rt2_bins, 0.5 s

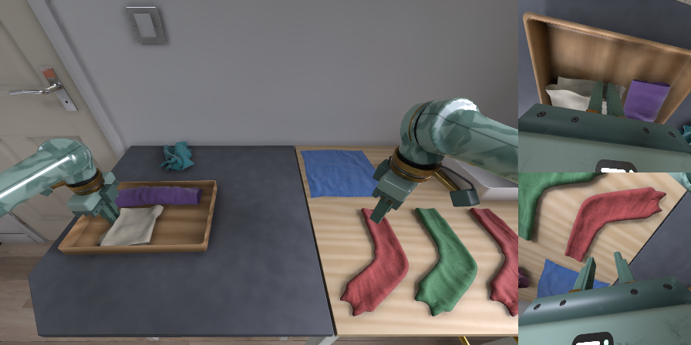R 473 -267 134, 1 0 -100, -65 76 -1, 35. L 541 402 22, 0 0 -100, 100 -1 0, 9. Base. Head 0 42. Camera 193 0 500, 74 0 -67, 0 -100 0

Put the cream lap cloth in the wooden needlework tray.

0 128 128 128 128 128 128 175 128 128 129 128 128 128 246 128 128 128 128 128
